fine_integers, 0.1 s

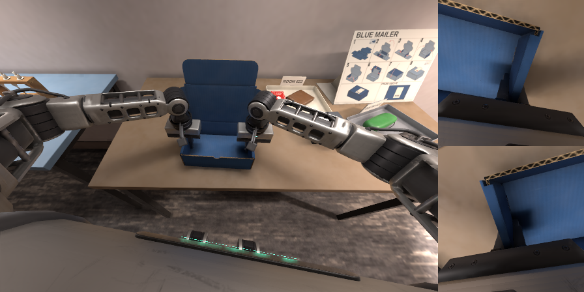R 439 -55 820, 1 -1 -100, -9 100 -1, 9. L 423 180 819, 1 0 -100, -9 100 0, 9. Base. Head 9 55. Camera 110 11 1285, 57 9 -82, 16 -99 0
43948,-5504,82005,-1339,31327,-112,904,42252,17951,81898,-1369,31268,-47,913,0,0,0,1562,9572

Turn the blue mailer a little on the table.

43986,-5492,84621,-1373,31357,7,596,42288,17972,84020,-1370,31266,-7,574,8,3,2,1562,9563
